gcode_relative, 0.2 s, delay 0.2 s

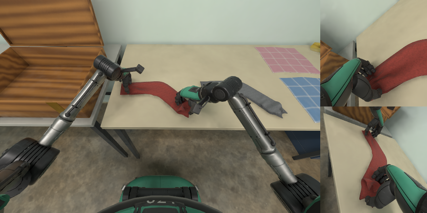R 455 -109 798, 0 0 -100, 77 64 -1, 54, tips 15 12 124, 21 81 125, 4 81 125, -12 82 121, -28 84 110. L 583 163 799, 0 0 -100, -100 -6 0, 51, tips 15 -14 124, 21 -79 125, 4 -80 125, -12 -80 121, -27 -82 109. Base. Head 0 45. Camera 155 0 1237, 57 0 -82, 0 -100 0

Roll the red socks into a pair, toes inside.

T1 G91 G1 X0.3 Y0.0 Z14.2 A0.5 B0.0 C-0.5 S57.3
T1 M100 (thumb) 0.0 -3.1 1.0
T1 M100 (index) 0.0 3.0 1.2
T1 M100 (middle) 0.0 3.0 1.1
T1 M100 (ring) 0.1 1.9 0.1
T1 M100 (little) -0.1 2.8 0.0
T2 G91 G1 X0.0 Y0.5 Z16.0
